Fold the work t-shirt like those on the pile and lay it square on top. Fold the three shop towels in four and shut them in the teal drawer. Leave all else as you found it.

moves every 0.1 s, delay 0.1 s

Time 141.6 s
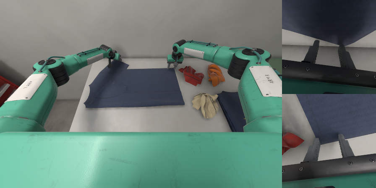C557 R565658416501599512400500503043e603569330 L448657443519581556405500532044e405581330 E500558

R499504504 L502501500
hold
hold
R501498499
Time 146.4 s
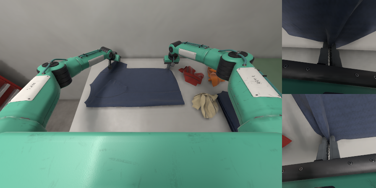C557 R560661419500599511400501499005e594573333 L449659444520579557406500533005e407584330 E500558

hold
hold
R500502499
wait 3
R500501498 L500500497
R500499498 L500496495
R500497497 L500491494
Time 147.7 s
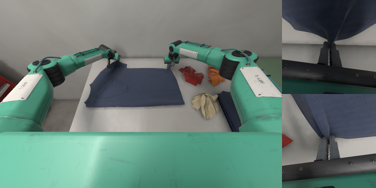C557 R560659417500599510400500499005e597572332 L449653440520580557406500533004e401581328 E500558

R501491495504500500500 L501478486501500500500
R500490494506500500500 L500478484e484485496
R500490493506500501500 L500479482501501500500
R500490492506500501500 L500480481501501500500
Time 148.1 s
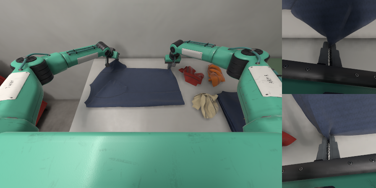C557 R560656415500599517400500499005e602569330 L449645435520579558406500533004e393575326 E500558

R501492492506500500500 L500482480502500500500
R501492492506500500500 L501482480
R500492491506500500500 L500483478501500500500
R500492491506500500500 L500484477501500500500
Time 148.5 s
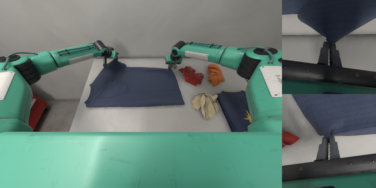C557 R560653412500597526400500500005e610566327 L449637427520578560406499533004e384570322 E500558

R501492491505500500500e509493496 L500486477502500500500
R501494490505499500500 L500488476e486493491
R501494490506500500500 L500490475501500500500
R500495490506500500500 L501491475501500500500
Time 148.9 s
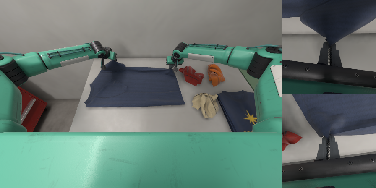C557 R561649409500594534400500499005e615562324 L449632417520576562406498533004e377567318 E500558

R500496490506500500500 L500493474501501500500
R500497489506500500500 L500494473502501500500
R501497489506500500500 L500496473
R501497490506500500500 L501498474501500500500
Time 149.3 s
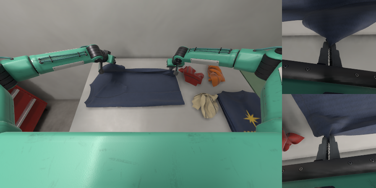C557 R561648405500591542400500500005e620561321 L449629406520575563406497534004e370567312 E500558

R501498490506500500500 L500499474501500500500
R500500490506500500500 L500501474501500500500e491502490
R500500489506500500500 L500503473502500500500e490501489
R501501490506500500500 L500506473
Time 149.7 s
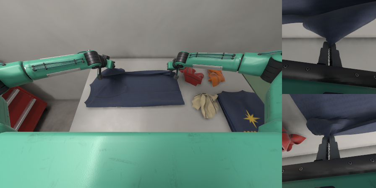C557 R561648401500586550400500500005e625562318 L449629395520574565406496533004e365568307 E500558

R501501490506500500500 L500507475501500500500
R501502491506500500500 L500507476501500500500
R500503491506500501500 L500509476501500500500
R500503491506500500500e504504496 L500511477502500500500
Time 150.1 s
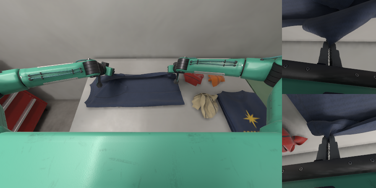C557 R561649397500582558400500500005e628564315 L449633385520572566406496533004e361570302 E500558

R501503492506500500500e503506496 L500513478
R501504492506499500500e503510495 L500514479501500500500
R501506492506500500500e503511495 L500515480502500500500
R500506493506500500500 L500517481
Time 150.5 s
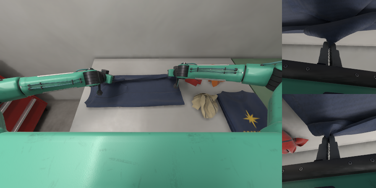C557 R561651394500576565400500499005e630568312 L449639376520571568406495533004e359574298 E500558

R500506493506500500500 L500517483501500500500
R500505494506500500500 L500517484501500500500
R500507494505500500500 L501519485501500500500
R500506495 L500518488501500500500e501509497
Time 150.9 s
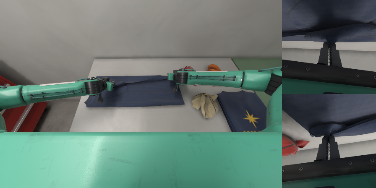C557 R561654392500570571400500499005e632572310 L449647369520570569406494533004e358579294 E500558

R500506496 L500517490e502507499
R500505497 L500514492
R500505497 L501513493
R500503497 L500509495
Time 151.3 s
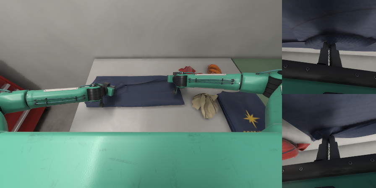C557 R561657390500570572400500499005e632575309 L449654365520569570406494533004e358583292 E500558

R500502498 L500507496
R500501498 L500504498
L500501498
hold
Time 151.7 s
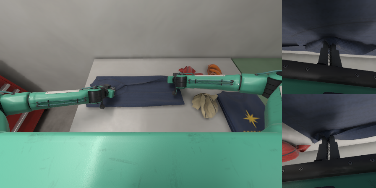C557 R561658390500570572400500499005e632576309 L449657364520569570406494533004e358585292 E500558

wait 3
L500500500
hold
R501500500
L500500499
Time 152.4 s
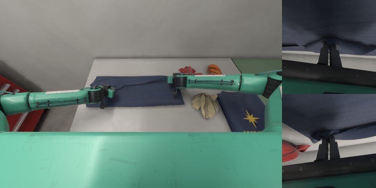C557 R561658390500570572400500499005e632576309 L449657364520569569406494533004e358585292 E500558

R500500499
hold
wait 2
R503498498500500500513 L500498498500500500514
R505497497500500500527 L500497497500500500528
